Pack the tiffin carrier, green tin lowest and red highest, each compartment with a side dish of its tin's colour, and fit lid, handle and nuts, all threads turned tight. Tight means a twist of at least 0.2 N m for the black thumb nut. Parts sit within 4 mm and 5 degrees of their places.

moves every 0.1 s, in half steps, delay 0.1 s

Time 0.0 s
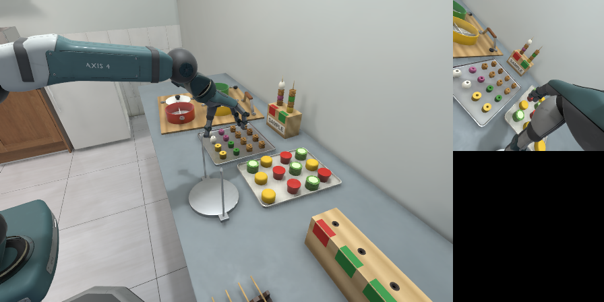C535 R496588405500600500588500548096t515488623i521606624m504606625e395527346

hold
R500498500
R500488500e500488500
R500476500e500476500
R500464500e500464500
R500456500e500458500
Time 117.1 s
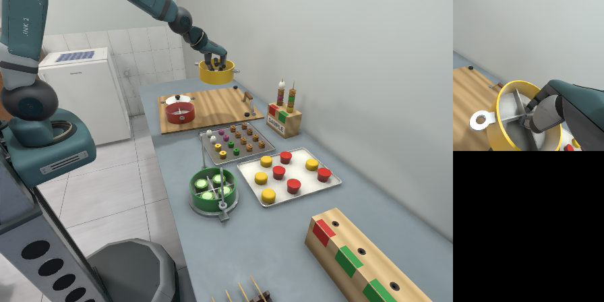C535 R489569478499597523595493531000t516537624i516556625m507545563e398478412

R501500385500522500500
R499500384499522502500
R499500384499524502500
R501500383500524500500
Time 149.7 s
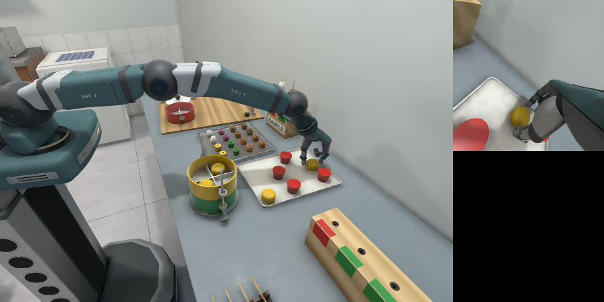C535 R570622406496600491598506520030t515516624i515578626m506544574e459547394

hold
hold
Rt500506500i500494500
hold
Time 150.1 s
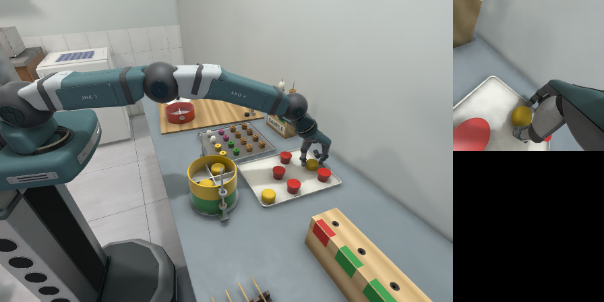C535 R570623406496600491598506520030t515516624i515578626m506544574e459548394

Ri500494500
Rt500505500i500494500
Rt499500500i500498500
Rt500503499i500496499m500500499
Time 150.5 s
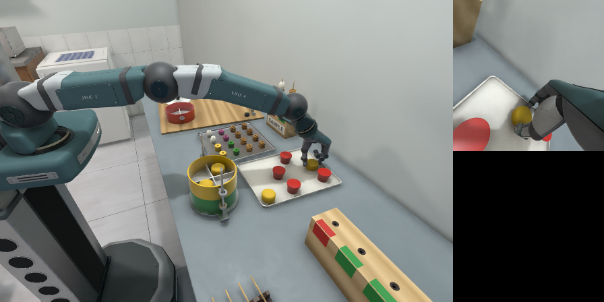C535 R570623406496600491598506520022t515521625i515572626m506544574e459548394

Rm500500498
Rt500505499i500495499m500500497
Rm500500497
R500500500
hold
R500498500
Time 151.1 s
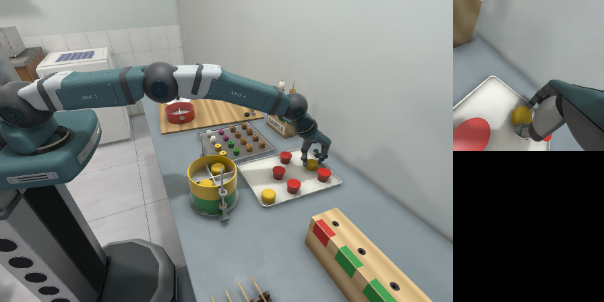C535 R570623406496600491598506520021t515521624i515571625m507544570e459548394

R498484499
R496462500
R496430500
R494406500
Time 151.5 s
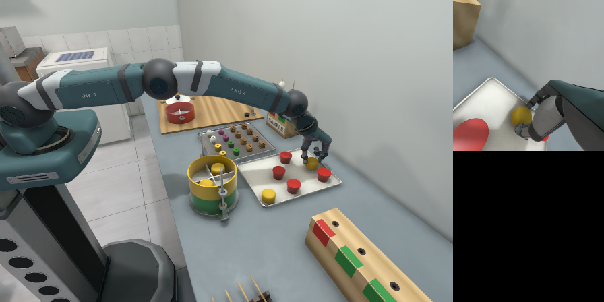C535 R569620406496600491598506520020t515521624i515571625m507544570e458544394

R489392500
R484388503
R478390509500498500500
R469394514
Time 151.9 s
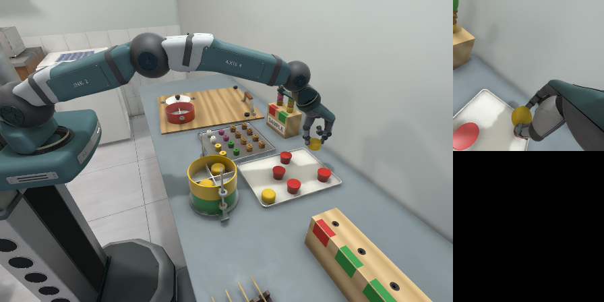C535 R567599407496600491598505520020t515521624i515570625m507544570e455530394

R456402520499496502500
R443408528499494502500
R428422537500492500500
R419436544500492500500
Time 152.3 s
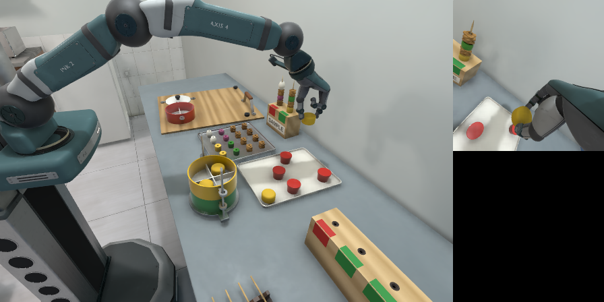C535 R559578411496600491597506523020t515521624i515570625m507544570e446512395

R413454550499490502500
R409468553499490502500
R404482556499488502500
R403490558499488502500
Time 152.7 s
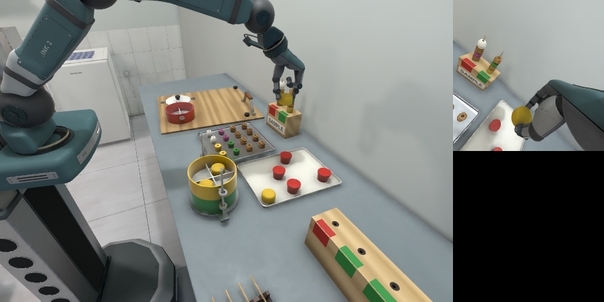C535 R541568421498600491595505530020t515521624i515570625m507544570e431494397

R403496560499486502500
R403500560499486502500
R403500560499484502500
R403500560500484500500
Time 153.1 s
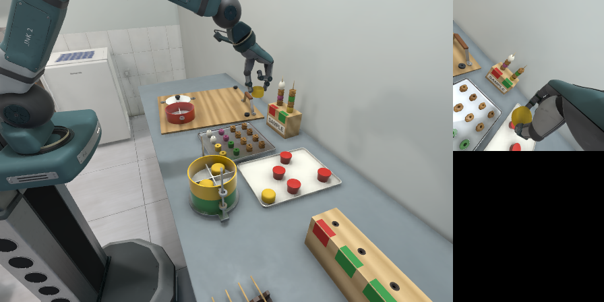C535 R521567432498600490592505539020t515521624i515570625m507544570e416484399

R403500560500484500500
R403500560499482502500
R402498561499482502500
R402498561499480502500
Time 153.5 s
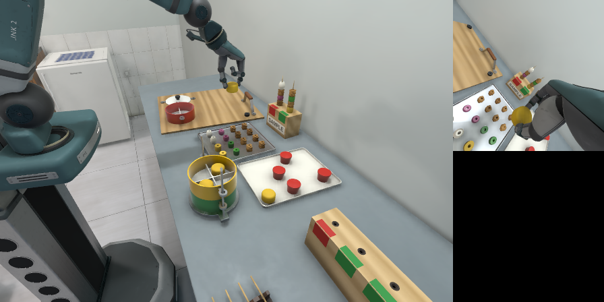C535 R501567444500600490586505550020t515521624i515570625m507544570e403478399

R400500561499480502500
R400500561499478502500
R401500563502478501500
R401498563502476501500
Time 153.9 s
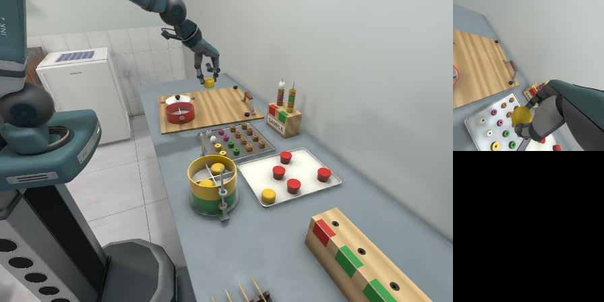C535 R480567455501599490578506563020t515521624i515570625m507544570e392474397

R399498563499476502500
R399500563499474502500
R399500563500474500500
R397500564502474501500
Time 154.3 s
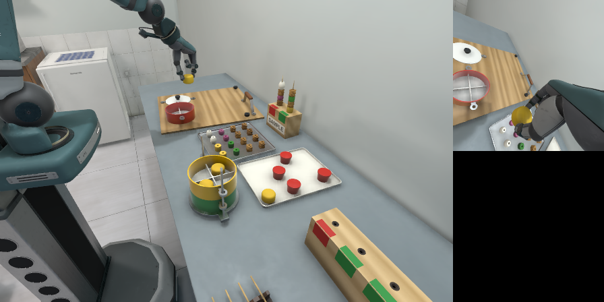C535 R461567467503599490566506575020t515521624i515570625m507544570e385473395

R397500564501474503500
R398498562499472502500
R398498562499472502500
R397498564502472501500
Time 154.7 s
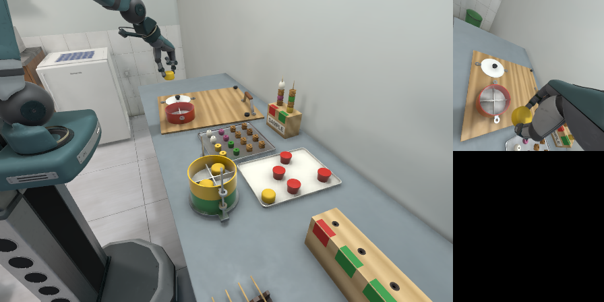C535 R441567479504599491550506586020t515521624i515570625m507544570e380472394

R397500564502472501500
R396500561500472500500
R395500563499472502500
R395500563499472502500
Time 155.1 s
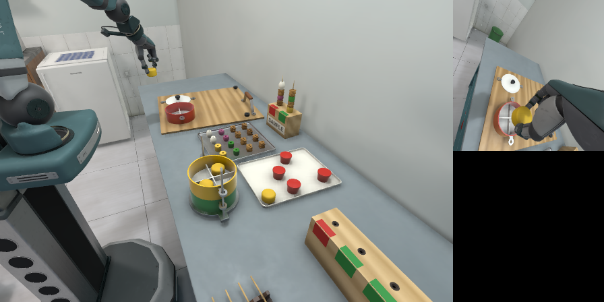C535 R421567491506599492531506595020t515521624i515570625m507544570e379472395

R395500563502472501500
R398498560502474501500
R410498552502478501500
R424500544499482502500
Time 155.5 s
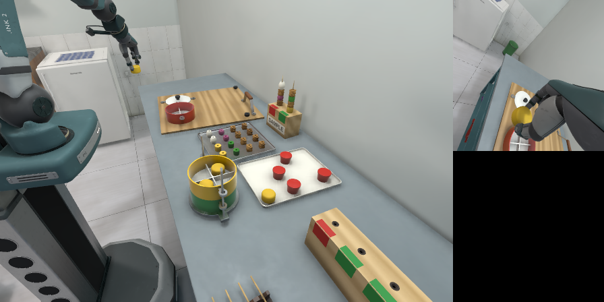C535 R401567503508599493512506599020t515521624i515570625m507544570e378473401

R446500531499488502500
R465498519502492501500
R482498508
R490500503
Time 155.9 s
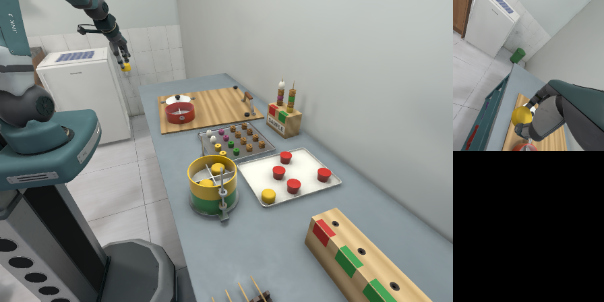C535 R389567510508599494503506600020t515521624i515570625m507544570e377474405

hold
hold
R500498500 B500500499
B500500496
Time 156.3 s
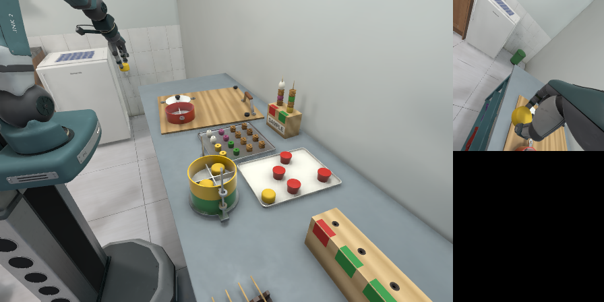C535 R388567510508600495502505600020t515521624i515570625m507544570e377474405

B500500489
B500500481
B500500472
R503500499 B500500465
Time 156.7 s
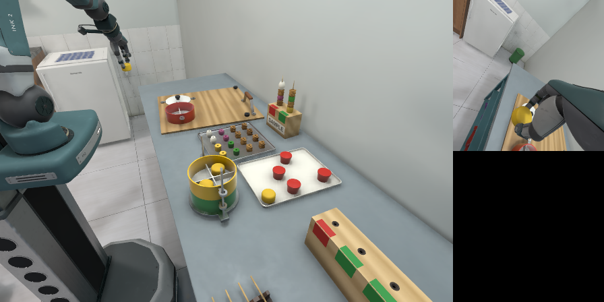C535 R392566510508600494505505600020t515521624i515570625m507544570e377474405

B500500458
B500500451
B500500444
B500500438
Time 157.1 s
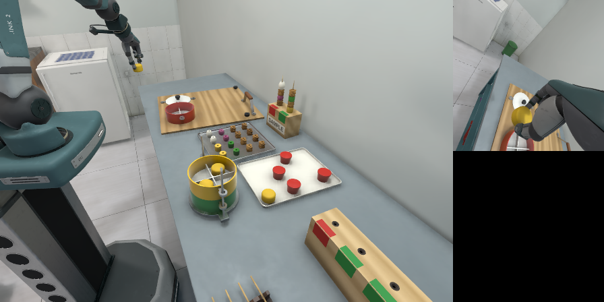C535 R406567505507600493516505598020t515521624i515570625m507544570e380474403

B500500433
B500500428
R501500498 B500500423
B500500420
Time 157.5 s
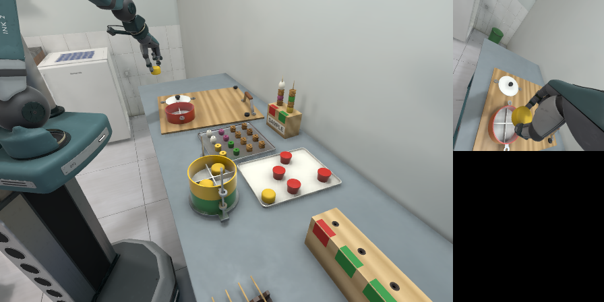C535 R429567494506600492535505594020t515521624i515570625m507544570e383474398

R503498499 B500500417
B500500415
R501500498t501504500m500500499 B500500414
B500500413
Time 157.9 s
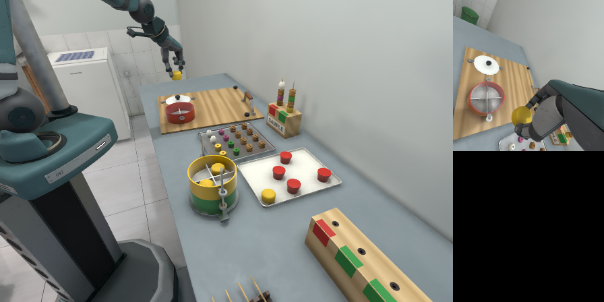C535 R453566474504600491556505582020t515521624i515570625m507544570e386474392

B500500413
B500500414
B500500416
B500500417
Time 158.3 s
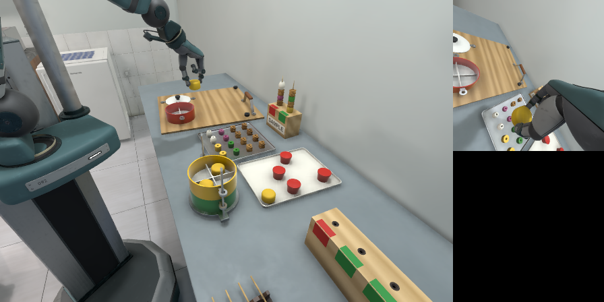C535 R473567448501600490575505566020t515522625i515570625m507544569e387474385

B500500421
B500500425
B500500430
B500500434
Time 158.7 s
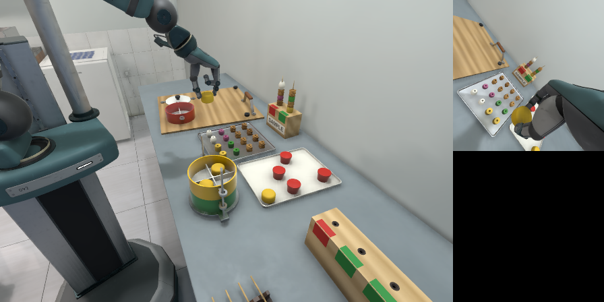C535 R484567420499600490588505547020t515522625i515570625m507544569e387474379

R500498500 B500500440
B500500446
B500500453
R500500500 B500500460
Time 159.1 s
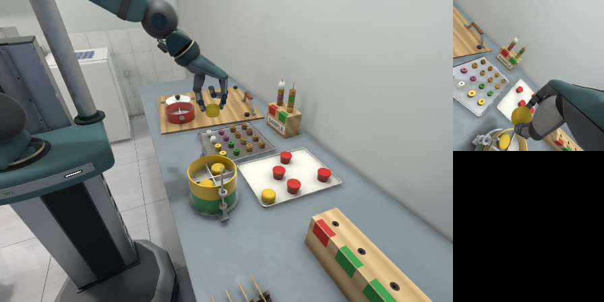C535 R489566397497600491595505530020t515522625i515570625m507544569e386474374

B500500468
R499500502 B500500475
B500500483
R499500502 B500500491
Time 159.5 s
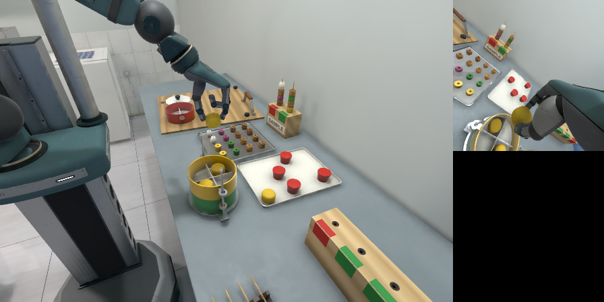C535 R490566384497600491598505521020t515522625i515570625m507544569e385474372

B502500498
B508500501
B518500501
B527500500
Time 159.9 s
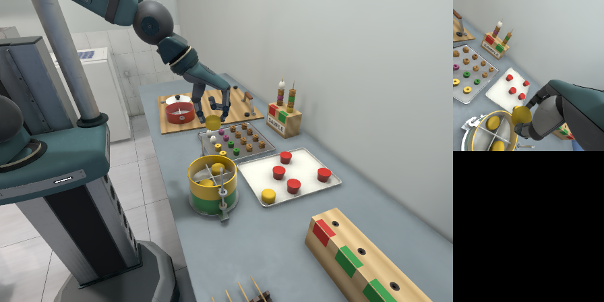C535 R490566382496600491598505519020t515522625i515570625m507544569e385474370

B536500500
B544500500
B551500500
B557500499
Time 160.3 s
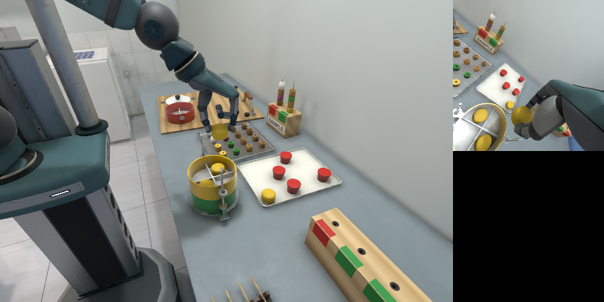C535 R495566369496600491598505519020t515522625i515570625m507544569e390474357

B562500499
B566500499
B570500499
B572500499
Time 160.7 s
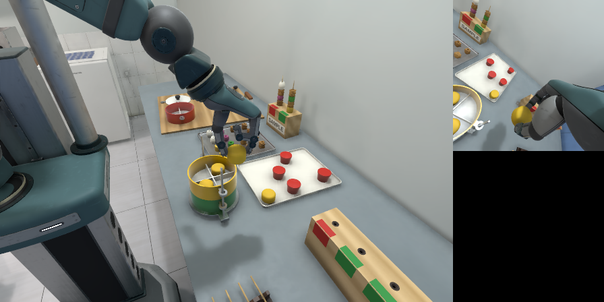C535 R504567345496600491598505519020t515522625i515570625m507544569e400474333

B574500500
B573500500
B572500499
B569500499
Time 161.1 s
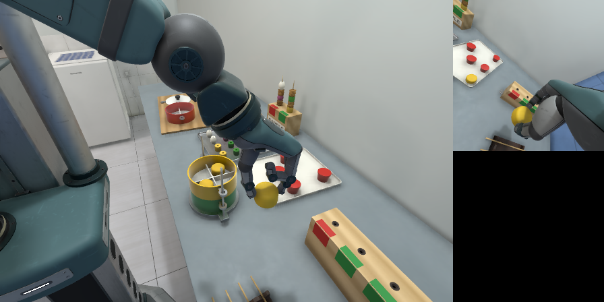C535 R516567316496600491598505519020t515522625i515570625m507544569e411474305

B566500499
B561500499
Rt499504499 B555500499
B548500500
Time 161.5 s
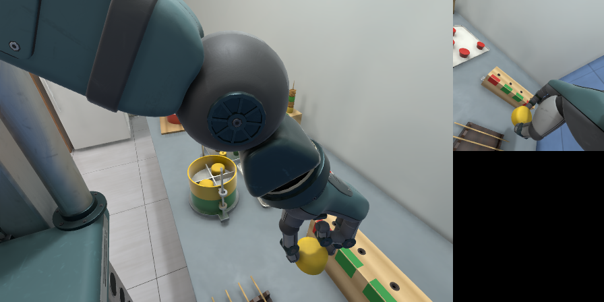C535 R526567290496600491598505519020t515522625i515570625m507544569e421474279

B541500500
B533500500
B524500500
B515500500
